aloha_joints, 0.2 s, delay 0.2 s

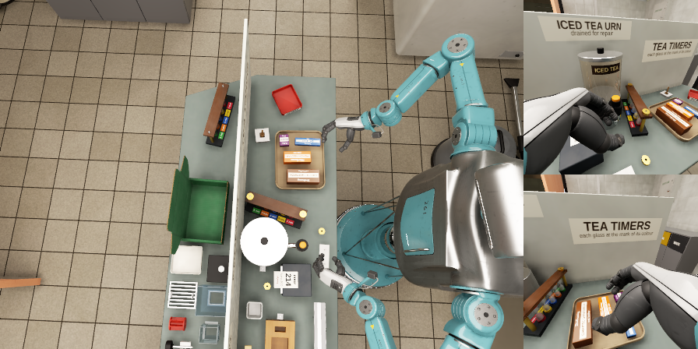R joints 2 86 -29 137 14 -38 122, 400 -270 238, 28 58 -77, 91 -43 0, 57, tips 15 11 125, 24 82 125, 7 82 125. L joints 88 68 -119 136 9 -35 126, 382 144 229, 3 -64 -77, -100 -5 0, 26, tips 15 -26 124, 23 -68 125, 6 -68 125. Torso joints 408. Base. Camera 607 198 1504, 3 -24 -97, -99 -13 0
[1.536, 1.194, -2.074, 2.374, 0.159, -0.606, 2.201, 0.28, 0.015, -0.026, 0.124, 0.023, -0.068, 0.125, 0.006, -0.068, 0.125, 0.035, 1.499, -0.511, 2.390, 0.237, -0.664, 2.132, 0.59, 0.015, 0.011, 0.125, 0.024, 0.082, 0.125, 0.007, 0.082, 0.125, 0.408, 0.000, 0.000, 0.000]

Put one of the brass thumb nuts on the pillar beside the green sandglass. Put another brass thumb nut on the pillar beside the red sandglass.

[1.535, 1.192, -2.073, 2.375, 0.158, -0.609, 2.202, 0.28, 0.015, -0.026, 0.124, 0.023, -0.068, 0.125, 0.006, -0.068, 0.125, 0.033, 1.502, -0.512, 2.388, 0.236, -0.661, 2.135, 0.59, 0.015, 0.011, 0.125, 0.024, 0.083, 0.125, 0.007, 0.082, 0.125, 0.408, 0.022, 0.073, -0.073]
